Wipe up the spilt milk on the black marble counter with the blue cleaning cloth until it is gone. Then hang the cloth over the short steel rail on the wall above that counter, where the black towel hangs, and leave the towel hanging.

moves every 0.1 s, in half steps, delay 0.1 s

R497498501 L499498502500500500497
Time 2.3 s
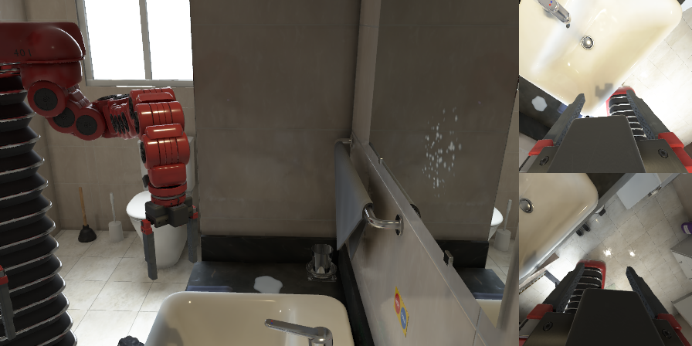C519 R392618384500600500427500432080e348549408 L454618442500600500427500432080e434551487

L521514491493486489500
L555542471485466471494
L565546458482462463500
L550532469485470471500
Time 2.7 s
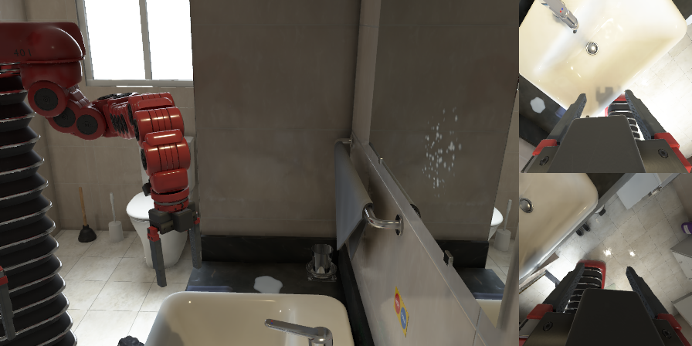C519 R392618384500600500427500432080e348549408 L459622439508600497434503425074e433551487

Re507500498 L528518493489474483500e456624475
L517512513493476491500e451638476
L514514525494474493500e446638472
L521522542495464496500e450614475
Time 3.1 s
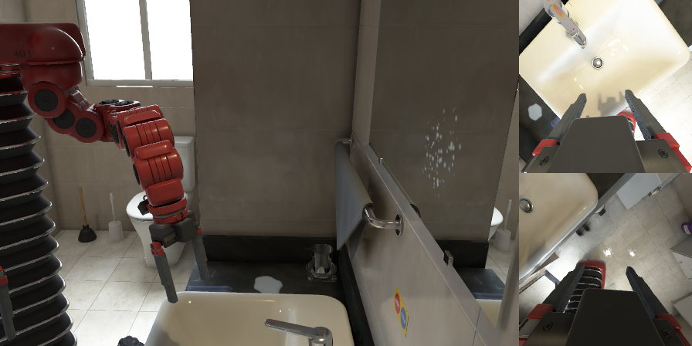C519 R392617384500600500427500432080e348548408 L464623433521597491442505419074e428562484

L517530547496464499500e455588477
L512526536499470497500e463558480
L509516522500478496500e473536481
L511512517498480493500e482526485
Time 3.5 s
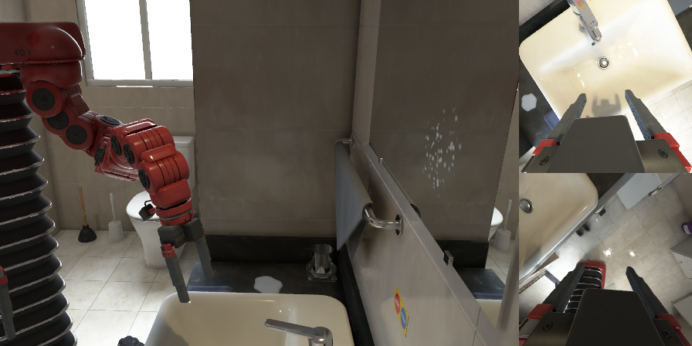C519 R392617384500600500427500432080e348548408 L466627439523597493456504410074e422573482

L510510514498482495500e483524487
R499498504 L510508514498482495500e483522487
L508506514496482492496e481520489
L506510536495466490500e454534481
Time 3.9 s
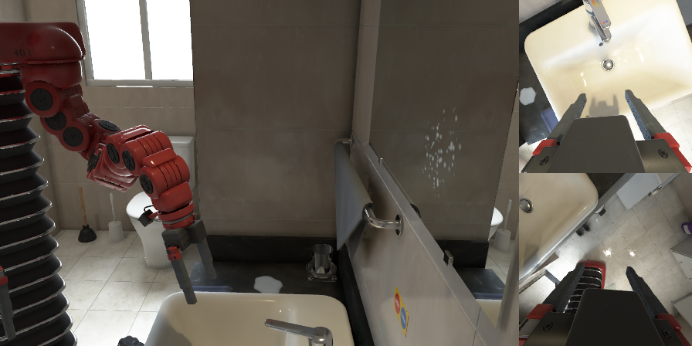C519 R392618384500600500427500432080e348548408 L468629441526596494466503406074e418577480

L498520574493442489500e424550474
L489526611493422489496
L473528635493412491500
L459524647494412493497
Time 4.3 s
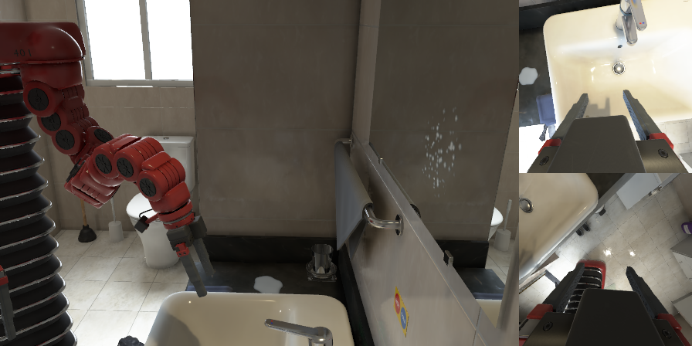C519 R392618384500600500427500432080e348548408 L469632452533594499498499400066e407583477

L449520650490412498500
L444516646487414501496
L448516634479416505500
L456518625476420506497
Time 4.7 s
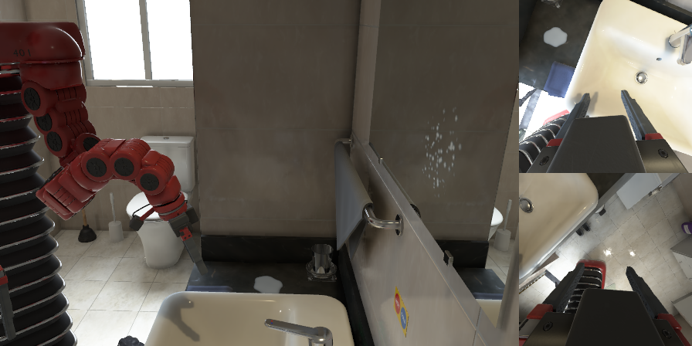C519 R392618384500600500427500432080e348548408 L460636479532595507550490414059e392589476

Re505500498 L467520612474426507500e514528526
L478524605472432507496e525528535
L487530598475436506500e530526539
L493538593475440506496e532520546
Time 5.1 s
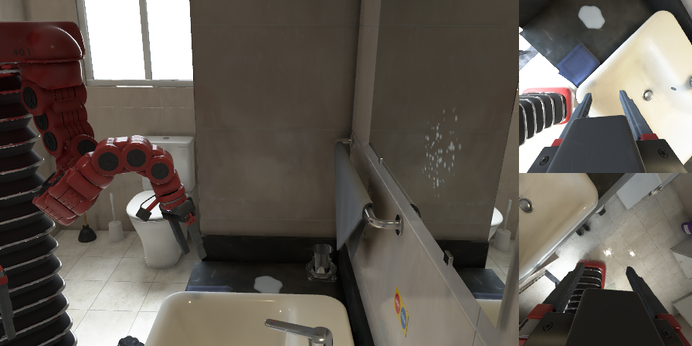C519 R392618384500600500427500432080e348548408 L456640495527596503577481439052e393592480

L495546590479446505500
L497550584483450506500
L493560576487458506500
L486570572491462507500
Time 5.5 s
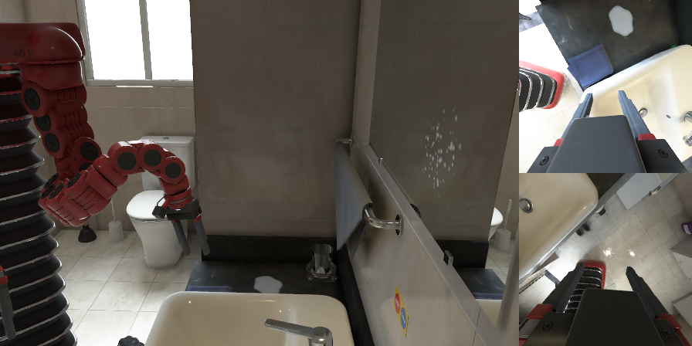C519 R392618384500600500427500432080e348549408 L455648509523597499592478469048e398595487

L479580563493468508500
L474586554497474509497e494558540
L467592543498480510497e484562537
L464592534499484508500e477566534
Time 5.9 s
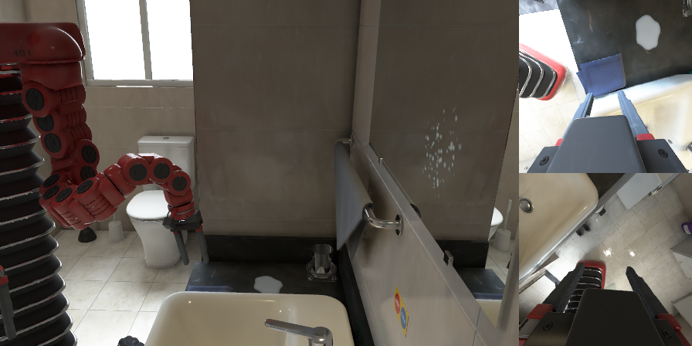C519 R392618385500600500427500432080e348549408 L452664520517598499598483488045e398605496

L465590525498486506500e473564533
L470584519497488503500e473554526
L479560511497490501500
hold
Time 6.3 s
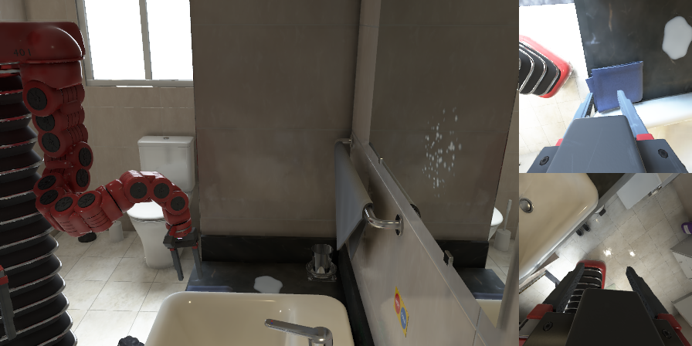C519 R392618385500600500427500432080e348549408 L447678523514599499599486495045e394614501

L495508502500498500500
L499500502500500500500
hold
hold
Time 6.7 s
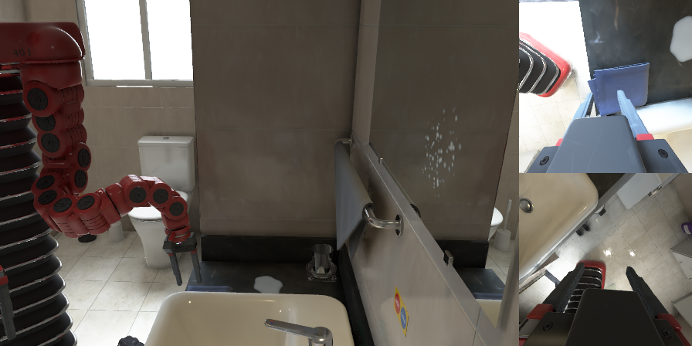C519 R392618384500600500427500432080e348549408 L446680523514599499599486496045e393615501

L491512501500500496500e482516504
L483526500501500492500e460532509
L475540499500500489500e443534509
L475544499500500487500e438536511
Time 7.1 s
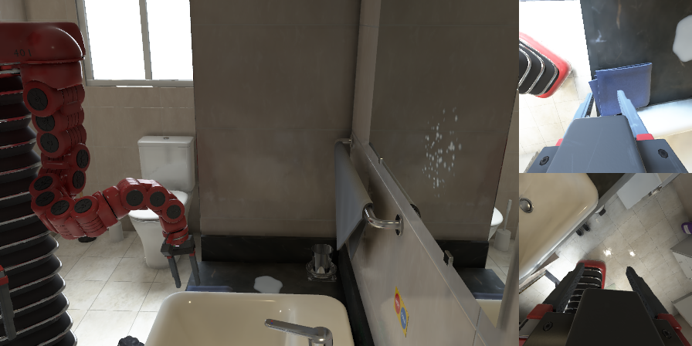C519 R392618384500600500427500432080e348549408 L445682523517599499599483496045e391617502

L478542501500500489500e446532512
L485536499e462530511
L491532501500500496500
L496528500499500497487
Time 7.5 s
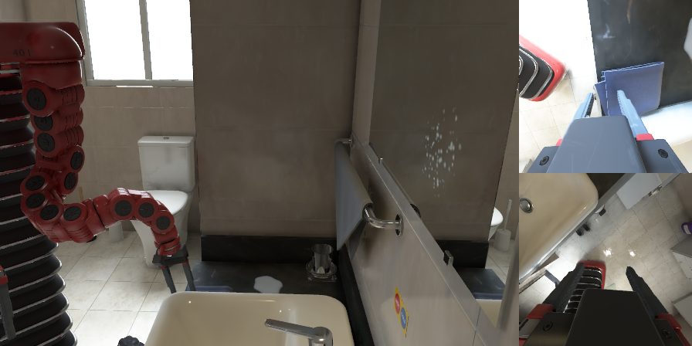C519 R392618384500600500427500432080e348549408 L442689523522598499598478496045e382623504

L502518501
L508506501500500500483
L508500501
L508498501500500506496
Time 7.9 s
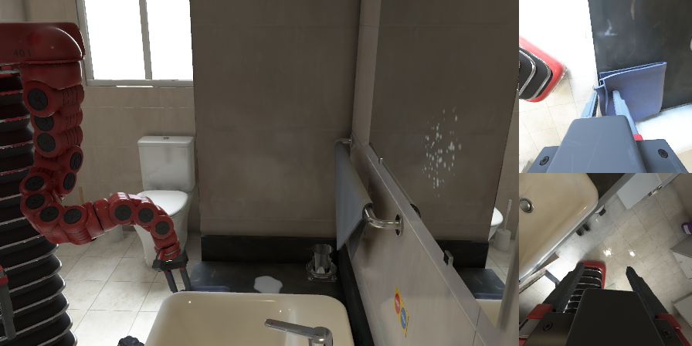C519 R392618385500600500427500432080e348549408 L442692523522597499597478496028e381624504

L508498501499500519500
L506496502501500532493e585490501
L504494501502500541500e604480502
L503494503501500543491e605474505
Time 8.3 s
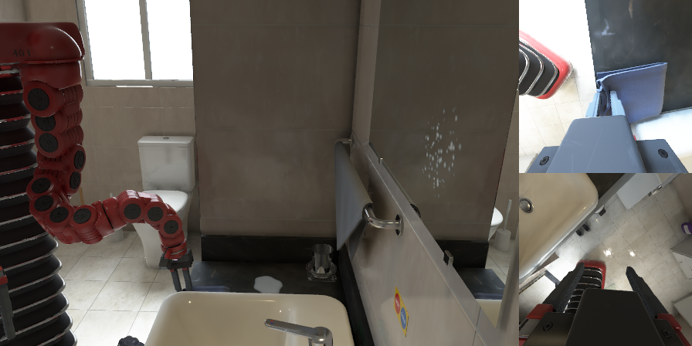C519 R392618384500600500427500432080e348549408 L443692522512599500599488496018e388624505

L507492505501500532491
L506496507501500522495
L509496505500500506495
L509498503499500497500
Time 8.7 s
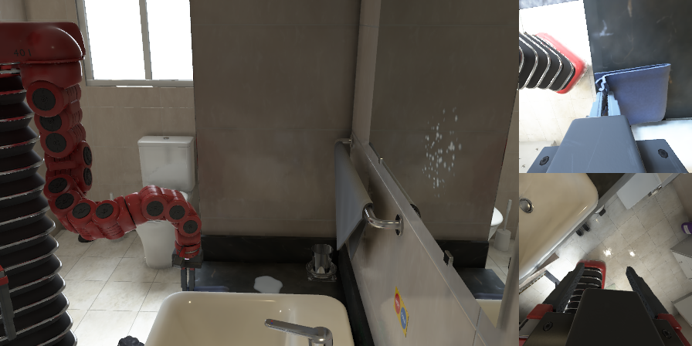C519 R392618384500600500427500432080e348549408 L445691522495600501600506496007e402621505

R497496501
L506498502
L511486504498500493500
L521470508498498489500
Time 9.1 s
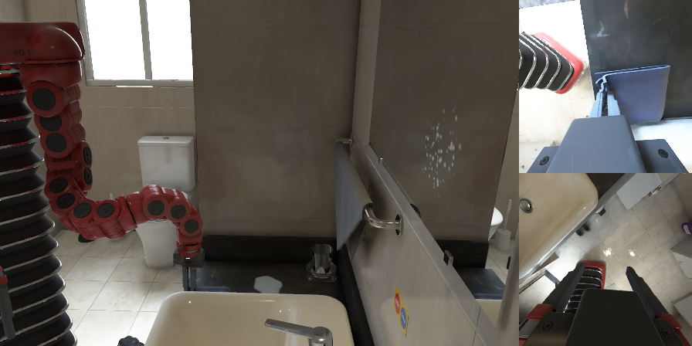C519 R392617384500600500427500432080e348549408 L446691522496600500600504496007e402621505

L529454509500498483500
L533446508501500481500
L533444508501500481500
L531450509500500483500e502476490
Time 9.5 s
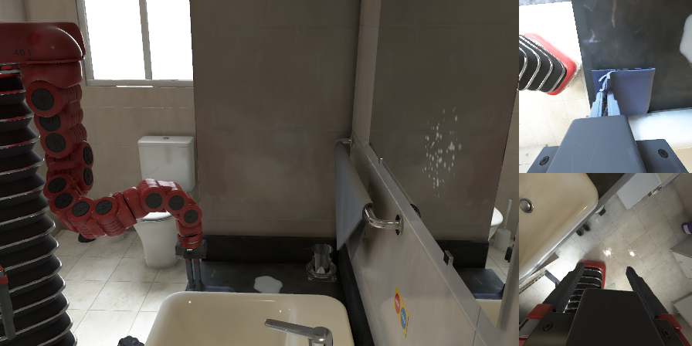C519 R392617384500600500427500432080e348549408 L451684524506600500600494496007e402618505

L521466506
L511480504500500494500
hold
L501496503
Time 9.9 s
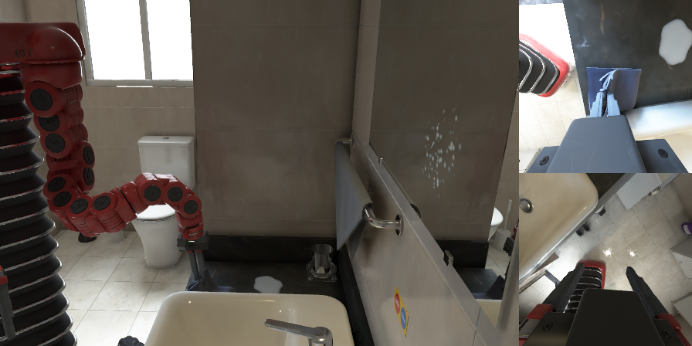C519 R392617384500600500427500432080e348549408 L454678524512599500599488496007e402615504

hold
hold
hold
hold
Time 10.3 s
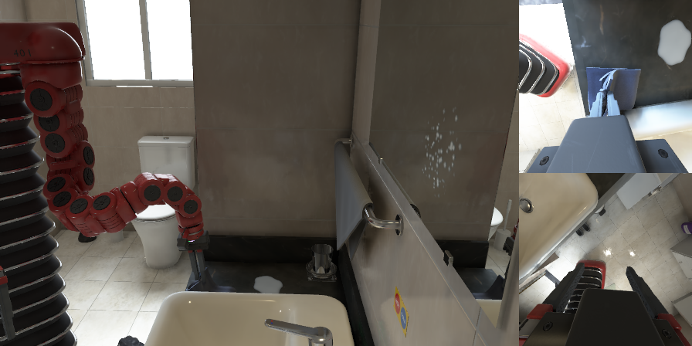C519 R392617384500600500427500432080e348549408 L454678524512599500599488496007e402615503

L499496504
hold
hold
hold
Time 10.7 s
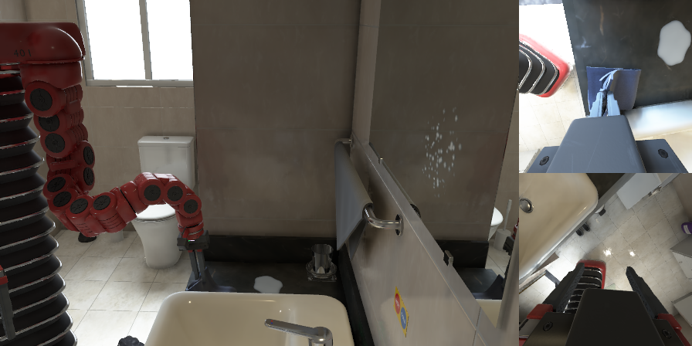C519 R392617384500600500427500432080e348549408 L454678525512599500599488496007e402615504

L511486517500500496500
L528474534498500493500
L550460555498500489500e543482529
R499498504 L565456571499500487500e556476538
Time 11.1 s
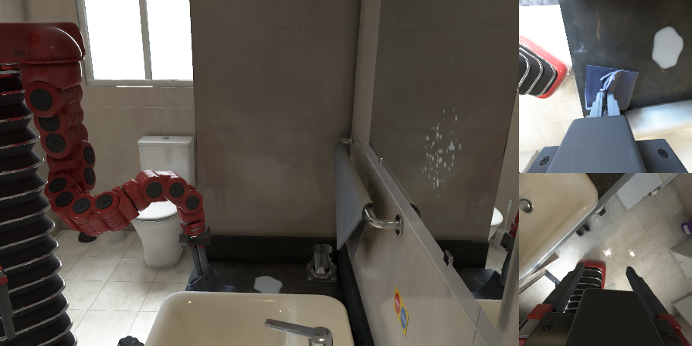C519 R392617384500600500427500432080e348549408 L458675529515599499599485496007e405614506

L576468582500498483500
L585486587501496481500
L591508587501492479500
L592524585499492478500
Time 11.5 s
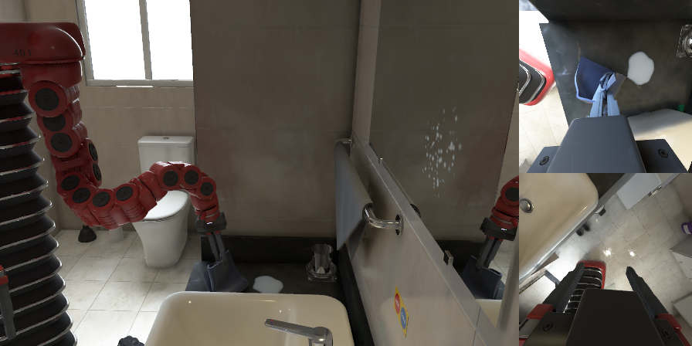C519 R392617385500600500427500432080e348549408 L472672542524597500597476498006e415613515

L592534579499492478500
L591540570499492478500
L587544553499492478500
L582544539499490478500
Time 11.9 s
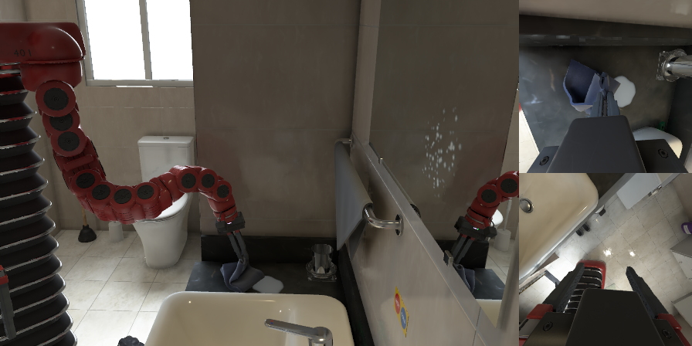C519 R392617385500600500427500432080e348549408 L488679555534594502594466503006e422617528

L578546525500490477500
L576548513499490478500
L573542504499492478500
L572532497499496480500
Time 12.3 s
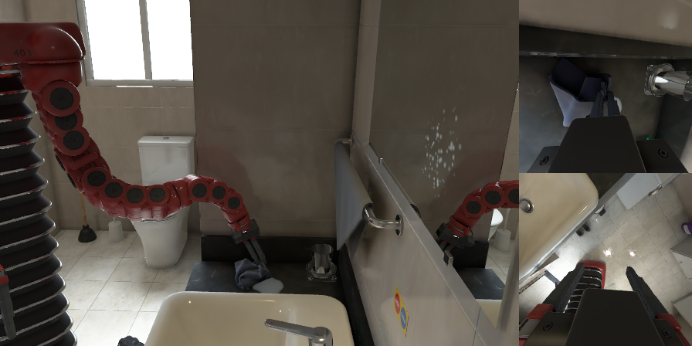C519 R392617385500600500427500432080e348549408 L501687558543590505590457507006e426622536

L567520491500500483500
L564516488499502485500
L562516482499502487500
L565514479499504487500
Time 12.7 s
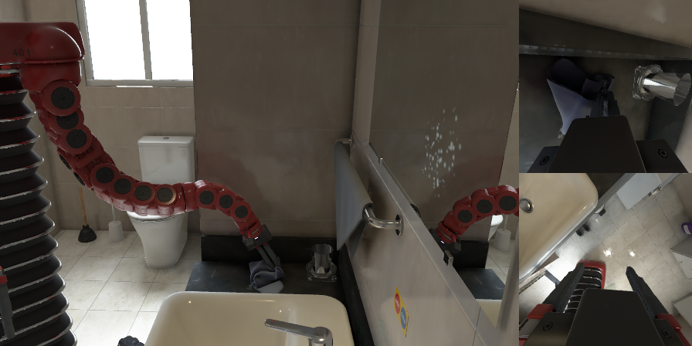C519 R391617385500600500427500432080e348549408 L512688557550586505586449507006e430623541

L560516471498506489500
L556516465498506489500e532490529
L545516453497508490500e529488519
L537516441496510492500e526488510
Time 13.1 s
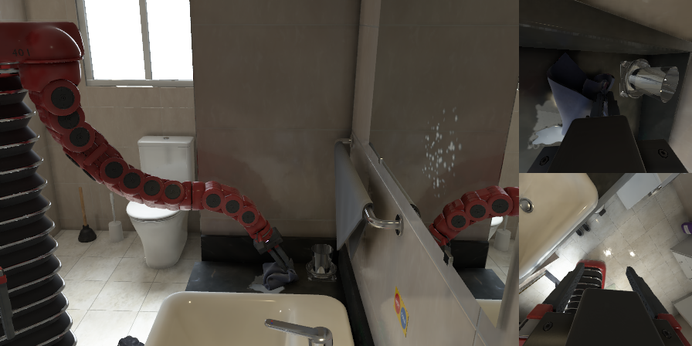C519 R391617385500600500427500432080e348549408 L521688554555583505583444505006e434621545

L527516433498512493500e522490499
L522516429498512495500e515496488
L516508429498514495500e512496485
L515496431496514494500
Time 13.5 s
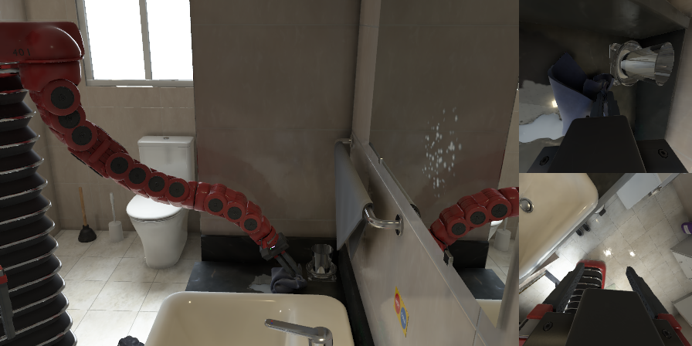C519 R391617385500600500427500432080e348549408 L526688545559581502581441500006e438619545

L512470445496510492500
L507440464497506490500
L502414484498502489500
L497400497500500489500
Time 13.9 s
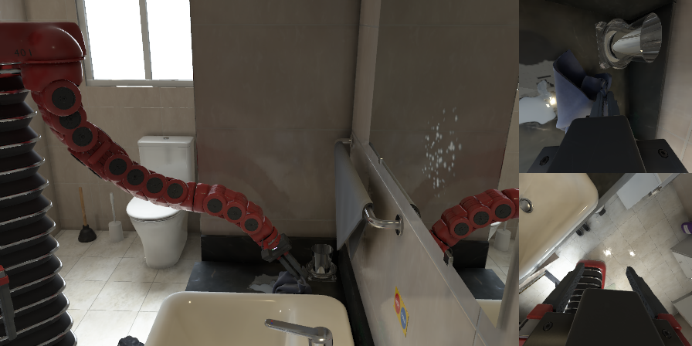C519 R392618384500600500427500432080e348549408 L528683537562578498578438497006e437618541

L495398502500500489500
L496398505500500489500
L495398509500500489500
L494394511500500487500
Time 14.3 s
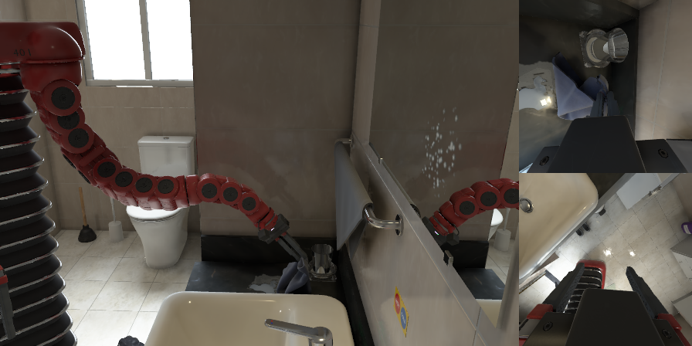C519 R392617385500600500427500432080e348549408 L528666538567574497574433497006e433615534

L489388513500500487500
L489374517499500485500
L487364523500498483500
L486362527500498483500
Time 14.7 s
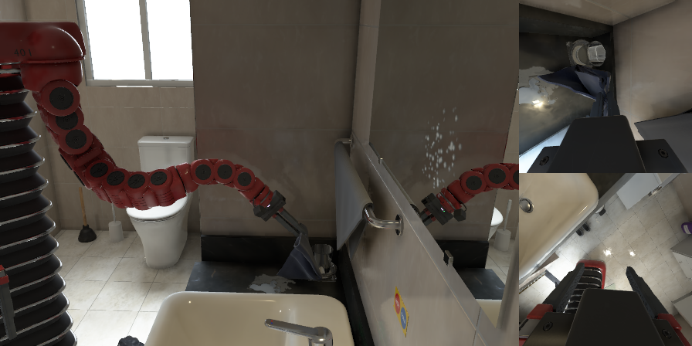C519 R392617385500600500427500432080e348549408 L527647540573569496569427498006e430608528

L483362528500500483500
L484364526500500483500
L487380523499500485500
L489404517500500487500
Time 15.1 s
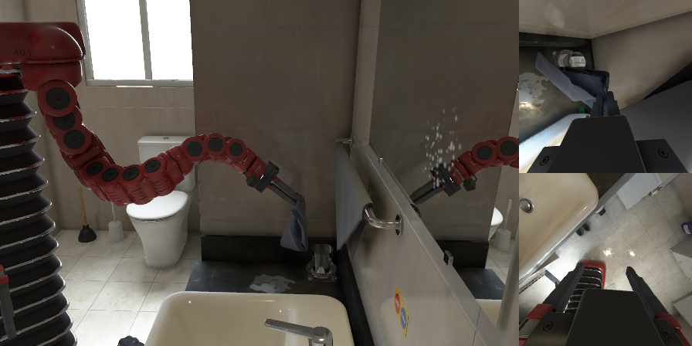C519 R392617385500600500427500432080e348549408 L524624545579561497561421498006e429599525

L492440510
Le515532516
hold
hold
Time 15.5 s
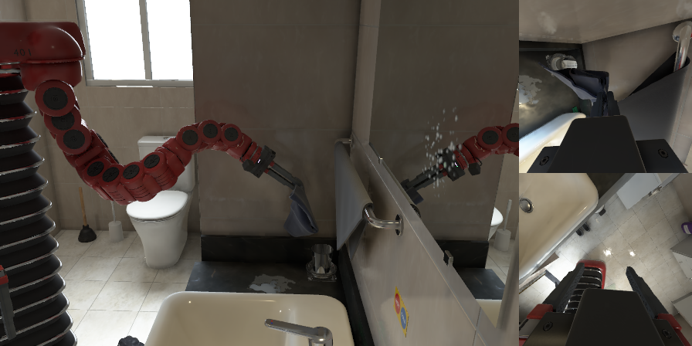C519 R392617385500600500427500432080e348549408 L523615547581558497558419498006e430595524

hold
L498494499
hold
L497498501
